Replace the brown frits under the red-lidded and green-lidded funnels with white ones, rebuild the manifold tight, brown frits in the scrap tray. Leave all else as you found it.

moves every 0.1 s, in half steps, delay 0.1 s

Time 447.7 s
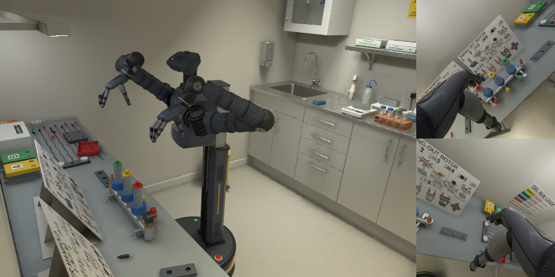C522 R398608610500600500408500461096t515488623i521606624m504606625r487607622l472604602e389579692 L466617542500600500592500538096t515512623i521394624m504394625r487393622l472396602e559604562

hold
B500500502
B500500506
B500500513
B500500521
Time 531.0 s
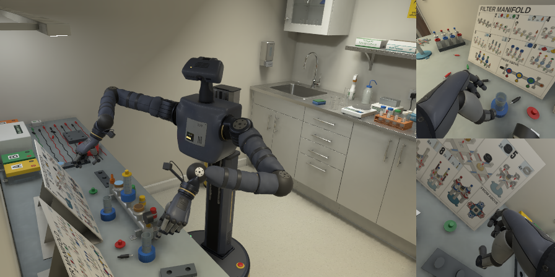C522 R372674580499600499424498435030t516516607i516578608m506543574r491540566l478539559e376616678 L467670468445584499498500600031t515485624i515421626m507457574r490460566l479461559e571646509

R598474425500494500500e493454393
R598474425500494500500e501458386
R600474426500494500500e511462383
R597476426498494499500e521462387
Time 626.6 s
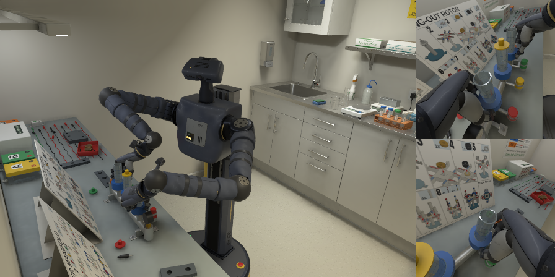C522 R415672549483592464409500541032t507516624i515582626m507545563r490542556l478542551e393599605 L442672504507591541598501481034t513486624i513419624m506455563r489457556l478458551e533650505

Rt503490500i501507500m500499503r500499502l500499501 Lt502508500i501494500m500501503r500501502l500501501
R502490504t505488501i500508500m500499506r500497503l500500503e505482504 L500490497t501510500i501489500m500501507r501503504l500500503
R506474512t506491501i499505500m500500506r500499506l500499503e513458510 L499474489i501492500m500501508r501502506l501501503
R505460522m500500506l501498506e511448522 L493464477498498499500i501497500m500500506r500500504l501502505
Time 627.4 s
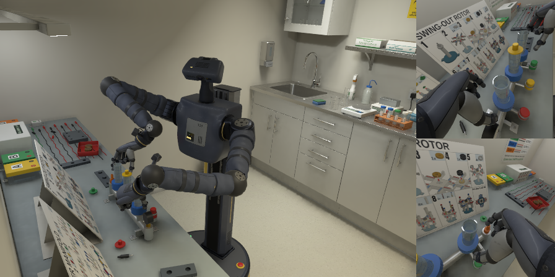C522 R414662558486592464407500536043t515507625i515587626m506543574r490540564l479539559e393589613 L439667494505593536599499488040t515492624i515416625m506457574r490460565l479461559e528645505

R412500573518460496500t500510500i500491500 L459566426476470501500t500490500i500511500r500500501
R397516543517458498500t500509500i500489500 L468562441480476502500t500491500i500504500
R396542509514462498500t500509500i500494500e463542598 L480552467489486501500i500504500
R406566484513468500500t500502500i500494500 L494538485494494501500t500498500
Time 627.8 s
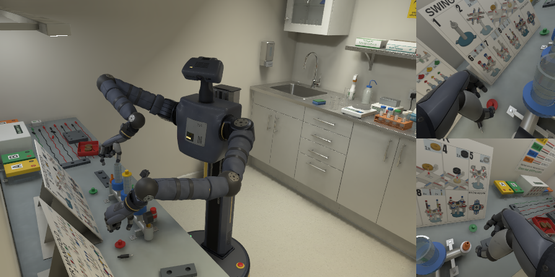C522 R396665571497596472400500509025t515519625i515574626m506543574r490540566l479539559e380592641 L431680480499597523600499506022t514479624i515428625m506457574r490460566l479461560e524647506

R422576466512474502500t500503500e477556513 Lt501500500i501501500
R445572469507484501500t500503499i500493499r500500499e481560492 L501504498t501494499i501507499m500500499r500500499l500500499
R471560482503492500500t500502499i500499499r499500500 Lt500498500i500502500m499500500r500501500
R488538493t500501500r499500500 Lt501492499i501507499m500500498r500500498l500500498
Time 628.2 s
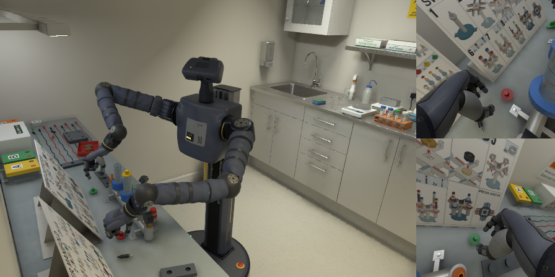C522 R381680566502598480400501492017t515524624i515568626m506543574r490540566l479539559e375603647 L431684479499598521600500508015t515475624i516432625m506457573r490460566l478461559e524649507

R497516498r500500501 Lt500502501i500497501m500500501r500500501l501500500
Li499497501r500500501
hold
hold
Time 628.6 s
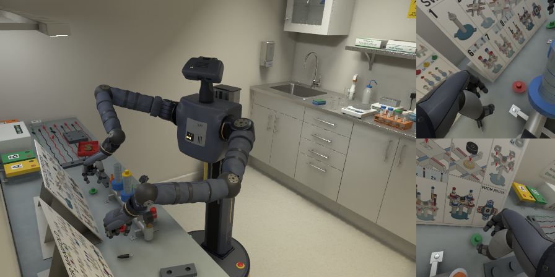C522 R380683566502598479400500492018t515524624i515570625m506543574r490540567l479539559e374606646 L431684479499598521600500508016t515475625i515431625m506457574r490460566l479461559e523649507

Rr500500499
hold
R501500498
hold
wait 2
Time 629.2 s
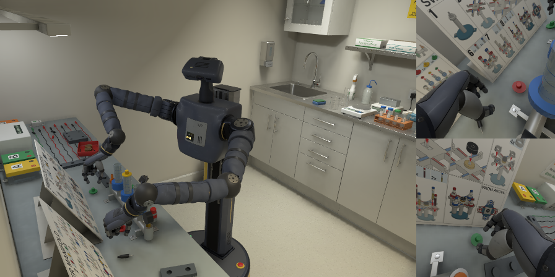C522 R380683566502598479400500492018t515524624i515570625m506543574r490540566l479539559e374606646 L431684479499598521600500508017t515476625i515430626m506457574r490460566l479461559e523649507

R500500500 L497498510500510500500
L495498522500524500500
L491496537500540500500
L490496548500550500500
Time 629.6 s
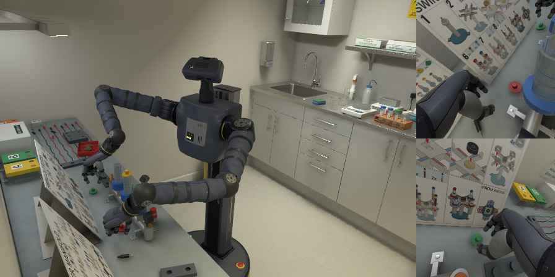C522 R380683565502598479400500492018t515524624i515570625m506543574r490540566l479539559e374606646 L430683482501598521600500496017t515476625i515430626m506457574r490460566l479461559e522649507

L489496553500556500500
L489496553500558500500
L489494553500556500500
L490496551500554500500
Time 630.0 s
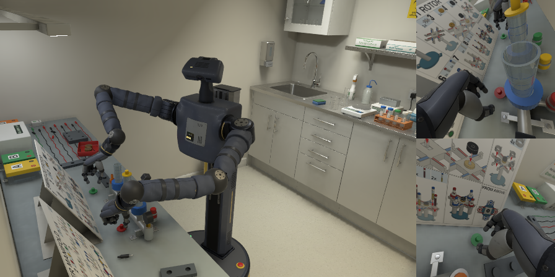C522 R380683566502598479400500492018t515524624i515570625m506543574r490540566l479539559e374606646 L428683494509598519589500455017t515476625i515430626m506457574r490460566l479461559e512647510

L493502538500540500500
L496508525500524500500
L500506510500512500500
L500502503
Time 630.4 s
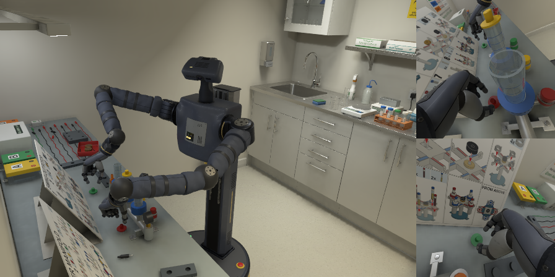C522 R380683566502598479400500492018t515524624i515570625m506543574r490540566l479539559e374606646 L427683501514598515575500434017t515476625i515430626m506457574r490460566l479461559e503645513

hold
hold
R497516498 L500518500
R495532493 L499534502
R495540493 L499540502
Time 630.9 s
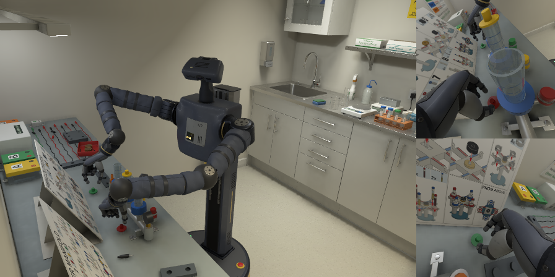C522 R380684565502598479400500492018t515524624i515570625m506543574r490540566l479539559e374607646 L427684501514598515574500433017t515476625i515430626m506457574r490460566l479461559e503645514

R497536498t500505500i500497500 L500536500t500494500i500505500e499510502
R500522500i500496500 L500522500t500493500i500506500e501500498
R502506501499498502500t500505500 L500504500500498500500t500493500i500506500e501500498
Rt500505500i500496500 Lt500494500i501506500
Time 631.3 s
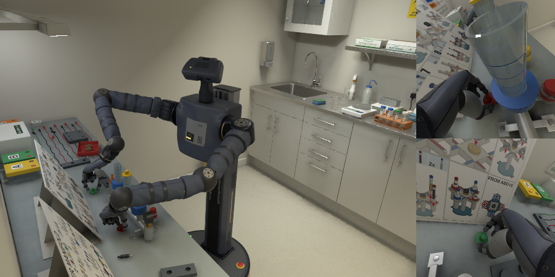C522 R379692564502598479400500492013t515527625i516568625m506543574r490540566l479539559e374610643 L426692501514598516574500433011t515472625i515434626m506457574r490460566l479461559e502647515

R499500502502502501500t500504500i500496500 L502500501500500500500t500495500i501506500
Rt500505500i500496500 L500500500500502500500t500494500i501506500
R500500500t500505500i500496500 L500500500t500498499i500503499
Rt500505500i500496500 Lt500494498i501507498m500500498r500500498l500500499
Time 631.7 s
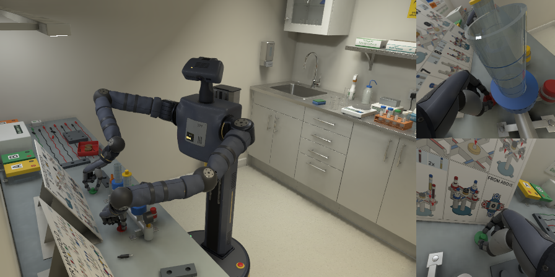C522 R379692565501598480400499492006t515533625i516563625m506543574r490540566l479539559e374611643 L426692501514598516575500433002t515466625i516440626m506457574r490460566l479461559e502647515

Rt500504500i500495500 Lt500492497i501508497m500500497r500500497l500500497
Rt500503499i500497499 Lt500491497m500500497r500500497
R500500500500498500500t501507497i501493497m500500497r500500497l500500498 Li501508498m500500497r500500497l501500497
Lt501492498m500500497r500500497
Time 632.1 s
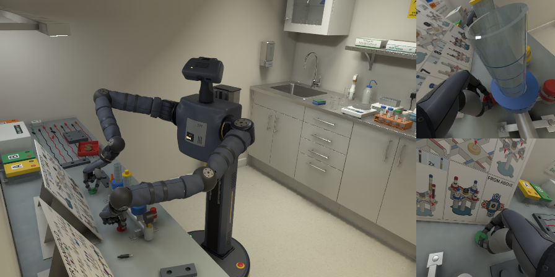C522 R379692565501598480400499492002t515535625i515561626m506543574r490540566l479539559e374610643 L426692501514598516574500433001t515465624i516441626m506457572r490460563l479461557e502647515

Rt500509497i501493498m500500497r500500497l500500497 Lm500500497r500500497l500499498
Rm500500497r500500497
Rm500500497r500500497l501501498 Lm500500497r500499498l500499498
Rt501508498i501492498m500500497r500500497l501501498
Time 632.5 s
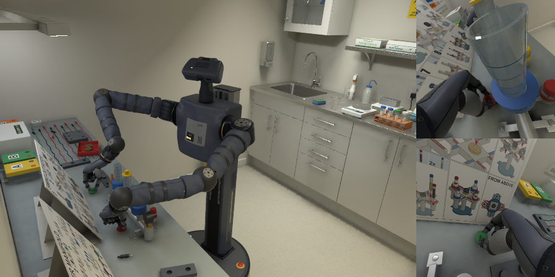C522 R379692565501598480400500491001t515536624i516561625m506544571r490540562l479539556e374610643 L426692501514598516574500433001t515465625i516441626m506456568r490460560l479460554e502647515

hold
R502498501m500500497r500501498l500500498 L500498500m500499498r499499499l500499499
R502492501 L500492500
R501478498 L500480500
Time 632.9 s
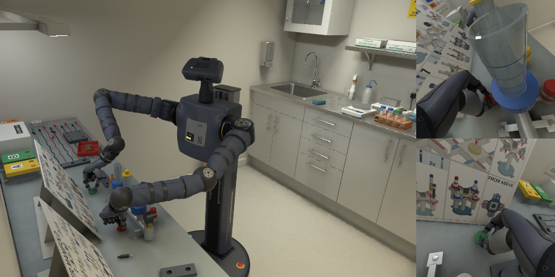C522 R379692565501598480400500491001t515536624i515561625m506544567r490540559l479540554e374610643 L426692501514598516574500433002t515465625i516441626m507456566r490459559l479459553e502647515

R501462498m500501498r500501499l500501499 L500464500r500499499
R504440498500498500500 L502446501
R507422498500496500500e508460519 L503430502
R508406496500496500500e511452522 L504414501
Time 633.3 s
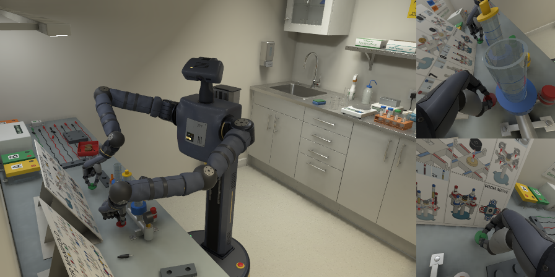C522 R380684564501598480400500491002t515536624i515561625m506545565r490541558l478541552e374607645 L426684501514598516574500433002t515465625i516441626m507455565r490458558l478459552e503645514

R509394495500496500500e513454523 L504402501500498500500
R509390495500496500500e514456521 L503396502
R513392493500494500500e515458517 L503396502
R524396486500488500500e517458508 L506398505500498500500
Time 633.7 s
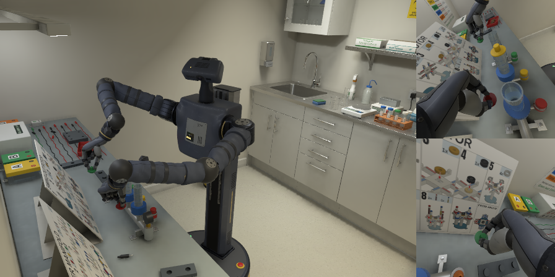C522 R382662563502598480401499487002t515536624i515561625m506545564r490542558l478541552e377597650 L427664501514598516575500434002t515465625i516441626m507455565r490458557l478459552e503635512

R537406476501480498500e520460498 L513402506500496500500
R560426463501470498500e519466482 L531416509500492500500
R577450454500462500500e516474470 L548436517501488498500
R587476449500458500500e514482460 L549468516501486498500
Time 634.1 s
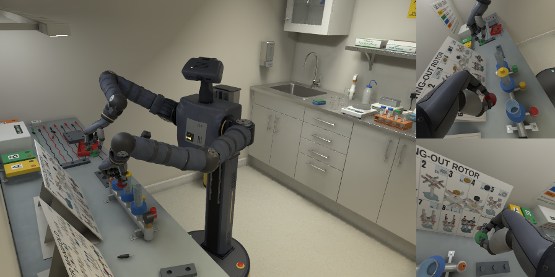C522 R390642559506598480404500473002t515536624i515561625m506545564r490542558l478541552e381589650 L430643503513598516577500436002t515465625i516441626m507455565r490458557l478459552e505626510

R585494447500458500500e510490455 L538494513500490500500
R565504460498468499500e507496462 L519504508
R541506474498478499500
R519506489 L498500503
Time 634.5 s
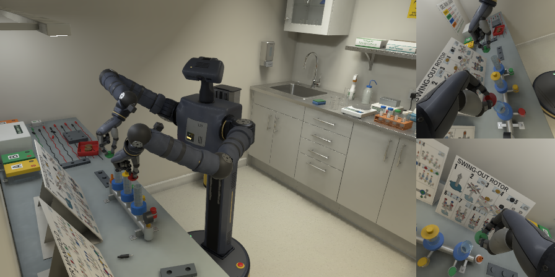C522 R407639548510598483415500447002t515536624i515561625m506545564r490542558l478541552e383586641 L439639505512598516582500442002t515465625i516441626m507455565r490458557l478459552e515629506

hold
hold
Lt502492498i501508497
R503500500 L503502500
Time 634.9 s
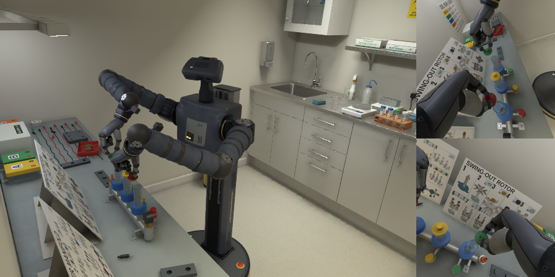C522 R410640547512598483418500443002t515536624i515561625m506545564r490542558l478541552e384586639 L438640506512598517582500442002t515465625i516441626m507455565r490458557l478459552e515629506

R513508503 L513508500
R525516504 L522516497
R520524503 L521524496
R512526502 L512528497
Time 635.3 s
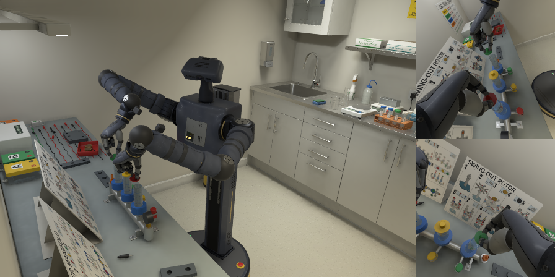C522 R412641547512598483418500443002t515536624i515561625m506545564r490542558l478541552e384586638 L441641506513598516581499442002t516465625i516441625m507455565r490458557l478459552e517631505

R504524501 L503522500
R500518500 L499516502
R499512502 L499512502
R500510500 L502512501
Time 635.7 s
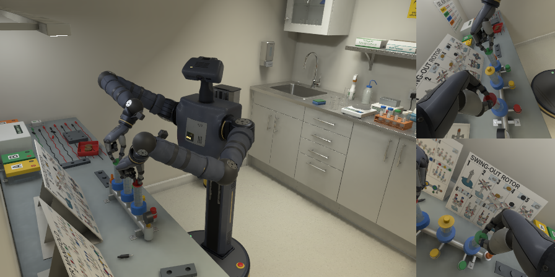C522 R414646547512598483418500443002t515536624i515561625m506545564r490542558l478541552e383587636 L442646505512598517582500442002t516465625i516441625m507455565r490458557l478459552e520634505

R500506500
hold
hold
R500500500500498500500t502506499i501494499 L500500500500498500500t501494498i501505498
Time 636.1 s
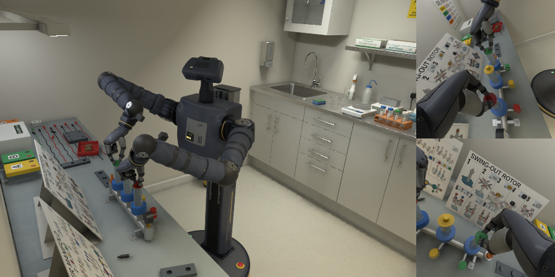C522 R414648547511598483418500443002t515536624i515560625m506545564r490542558l478541552e383588636 L442648505512598517581500442002t516465625i516441625m507455565r490458557l478459552e520635505

Rt500502500i500498500 Lt500498500i500502500
Rt500499500i500501500 Lt500501500i500499500
R502498501t500498499i500502499 L500496500t500502500i500498500
R502482501t500497499i500503499 L500480500t500503500i500497500
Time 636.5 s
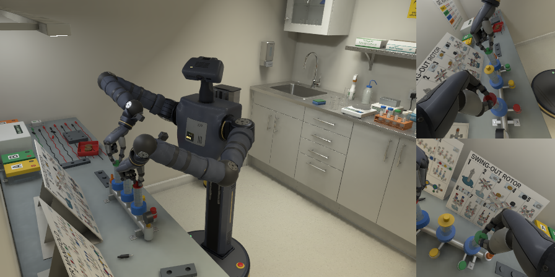C522 R414648547512598483418500443003t515535625i515561626m506545564r490542558l478541552e383588636 L442648505512598517582500443004t516466625i516440626m507455565r490458557l478459552e520635505

R499462504t500501500i500499500 L504462498t500499500i500501500
R497448520t500495500i500504500m500500502r500500502l500499501 L517448491t500504500i499496500m500500502r500500502l500500502
R496440537t500487500i499512500m500501504r500500503l500498503e504478547 L532442485t500512500i499488500m500501505e512464494
R494438556t500479500i499520500m500499506r500500504l501498503 L550438476t500520500i500480500m500500504r500503504l501503503e525464491
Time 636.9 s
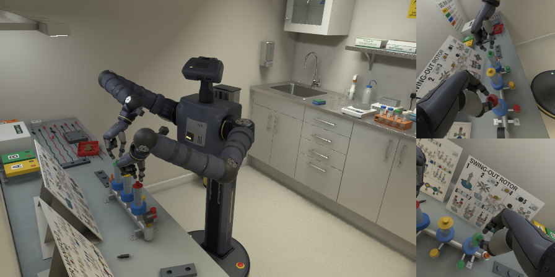C522 R413641549512598483418500443006t515533624i516563625m506545565r490542558l478541552e383586639 L444641504512598517582500443006t516468625i516438626m507455565r490458558l478459553e520632505

R492440565t500475500i499524500m500500504r499500504l501499505 L559440470t500524500i500476500m500501506r500503504l501502503
R492452558t500482500i500515500m500499505 L551452474t500518499m500501505l500501502e533460493
R493468541m500499504r500500502 L535466479i500491499r500500502l500500502e531464496
R497484520r500500502l500500502 L518484486r500500502
